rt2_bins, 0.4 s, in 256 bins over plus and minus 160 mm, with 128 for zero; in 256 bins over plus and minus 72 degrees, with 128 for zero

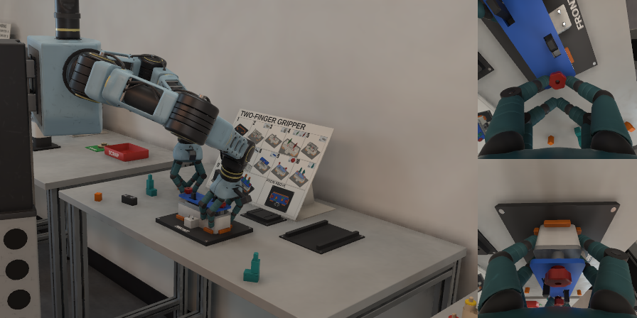R 407 -190 869, -10 33 -94, -95 -30 0, 52, tips 18 -33 131, 19 35 131, -19 35 131, -19 -33 131. L 370 -45 917, 0 0 -100, -98 19 0, 19, tips 19 18 130, 19 -18 131, -19 -6 127, -19 5 127. Base. Camera -195 -1597 1422, 41 88 -25, 91 -42 4

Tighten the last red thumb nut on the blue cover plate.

0 128 128 128 128 128 128 172 128 128 128 128 128 128 128 128 128 128 128 128 135 122 128 128 128 61 245 128 129 129 128 127 129 128 127 128 128 129 128 128 128 128
